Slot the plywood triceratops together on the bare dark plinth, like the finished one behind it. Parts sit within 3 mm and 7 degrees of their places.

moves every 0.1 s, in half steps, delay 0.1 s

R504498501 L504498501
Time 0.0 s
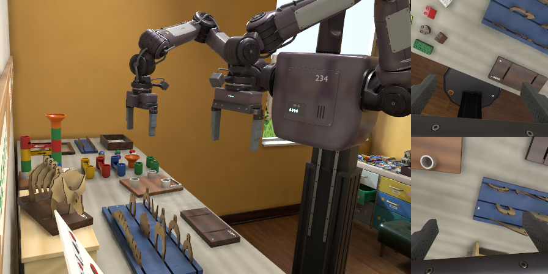C512 R450562544500600500572500430110e497471600 L520548461500600500428500570110e597447464

R504494501 L504494501
R504480501e497482495 L502482499e494486500
R502464501e497464495 L502464499e494468498
R504452499e497456495 L504452499e496458501
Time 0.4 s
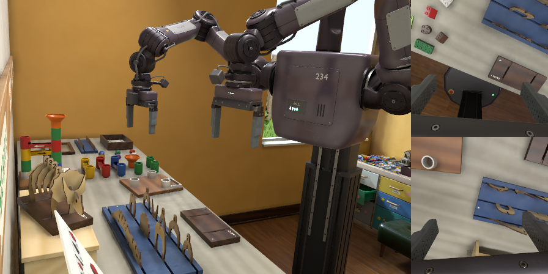C512 R450558544500600500572500430110e497467600 L519544461500600500428500570110e597443464

R504448501e499456496 L504448501e498458501
R504450501e499456496 L504452501e496460501
R502456501e497458495 L504458501e494462500
R502458499e497460495 L502460501e494462500
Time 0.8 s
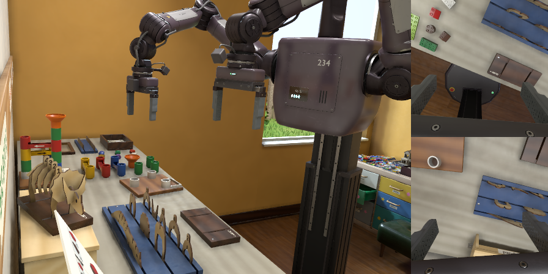C512 R450548544500600500572500430110e497457600 L520534461500600500428500570110e597434465

R502460499e497460495 L502460499e494462500
R504466501e495462496 L504466499e492464498
R506478502e493472496 L504478501e490472497
hold
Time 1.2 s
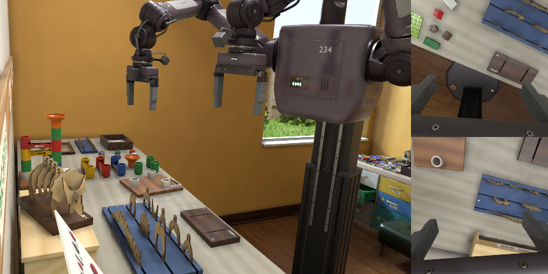C512 R450541544500600500572500430110e497449600 L520527461500600500428500570110e597426464

hold
hold
R502494501
hold
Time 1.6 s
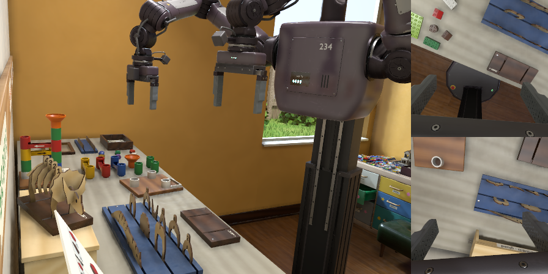C512 R450541544500600500572500430110e497449600 L519527461500600500428500570110e596426464

hold
R503498503
R500502508498500499500
R496504513496502501500
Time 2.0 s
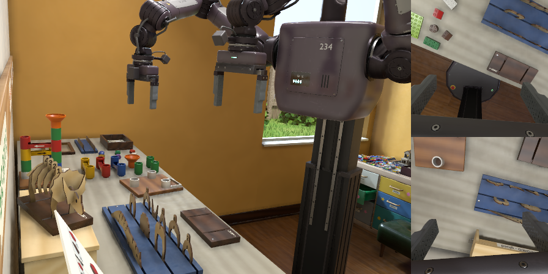C512 R450541545500600500572500430110e497449600 L520527461500600500428500570110e597426464

R495506519496502501500
R496508524496502499500
R496512528494502498500
R496518530492502500500
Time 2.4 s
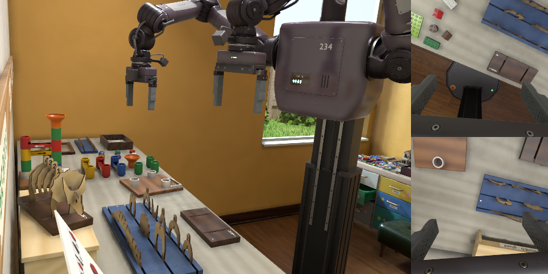C512 R448543550501600495570496429110e498453605 L519527462500600500428500570110e597426464

R496526528490502499500
R499532527490500497500e500538529
R503538526491498495500e498546529
R507544519489498495500e499548527
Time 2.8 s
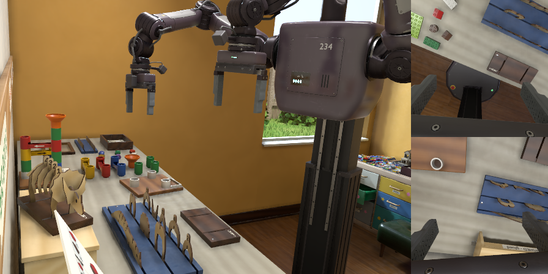C512 R447551556503599488570489430110e499461613 L520527462500600500428500570110e596426464

R512550510487494494500e496556524
R516556502487490494500e492562521 L504498499
R521562491489488495500e490562514
R524564480489486495500e486566506
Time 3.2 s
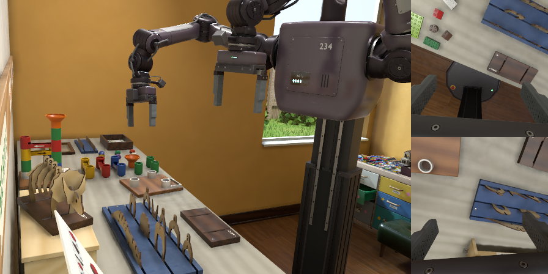C512 R450564556509597479574479436110e498473617 L520527462500600500428500570110e597426464

R528564468489482495500e482568499
R529562456488476497500e477566492
R530560450490474497500e472562482
R533554443490472499500e471554471
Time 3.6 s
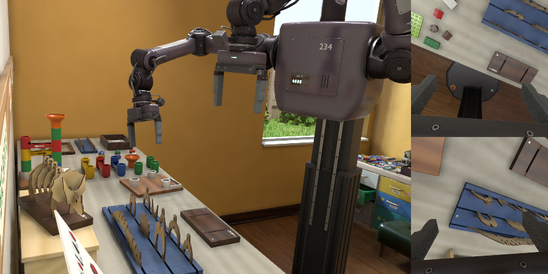C512 R455578547517595473583471451110e494487616 L520526461500600500428500570110e597425464

R533550441492468500500e470550467
R531544440495464503500e466546459
R527538439496464505500e465534453
R520530441498462508500e464522449
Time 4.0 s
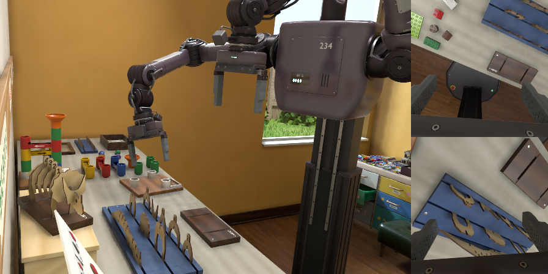C512 R462589534523594474593471476110e488495608 L520527461500600500428500570110e596425464

R516524449499462510500e465514447
R510518455503462511500e469504446
R504512462504464514500e470496444
R496506468504466516500e475490449
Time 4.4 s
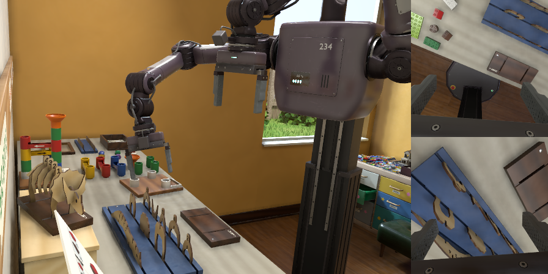C512 R463593523522596482598479504110e481497596 L520526461500600500428500570110e597425464

R490502475506466516500e475484447
R484498481506468516500e480478453
R479494486508472517500e483478456
R475492491508476515500e487480459
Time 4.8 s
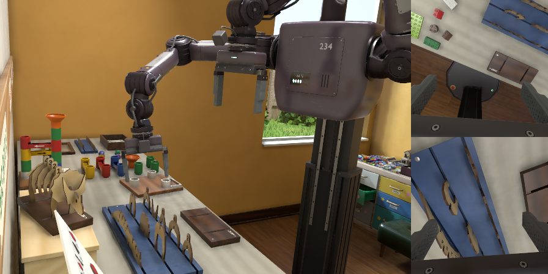C512 R459594519513599491596490527110e477492587 L520527461500600500428500570110e597425464

R476490496508478515500e489476464
R476488497506480514500e492474471
R478488498507484512500e493478473
R482488499506488510500e496488478
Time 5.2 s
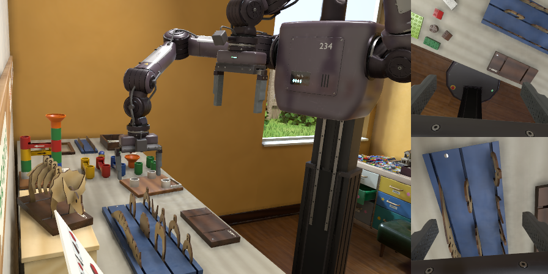C512 R454592518504600497591497541110e475487581 L520527461500600500428500570110e597425464

R487490501504492507500e497492481
R491492502503496505500e497492487
R496494501501498502500e498494491
hold
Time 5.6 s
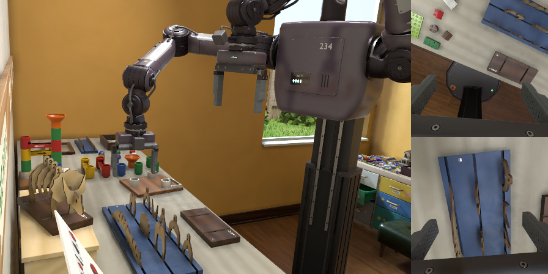C512 R451590518500600500590500544110e475485579 L520527461500600500428500570110e597425464

hold
hold
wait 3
R506496500
hold
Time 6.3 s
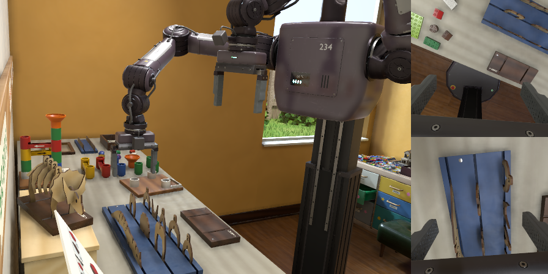C512 R451590518500600500590500544110e475485579 L520527461500600500428500570110e597426464

hold
hold
R502500501499498502460 L510498494500498500500
R502506501499498502460 L518498486500494500500
R502518501502500501460 L536498468500484500500
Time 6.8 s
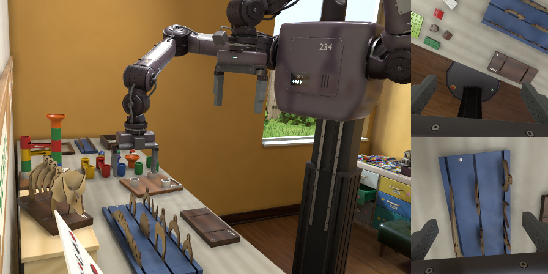C512 R451590518500600500589500545110e475485579 L520526461500600500427500569110e598425464

R501530498 L555500451500476500500
R501544496499500502460e495528482 L568500436499470502500e547500449
R501554498499500502460e497534482 L573498431499466502500e555510428
R501558498499500502460 L575498432500466500500e558520425
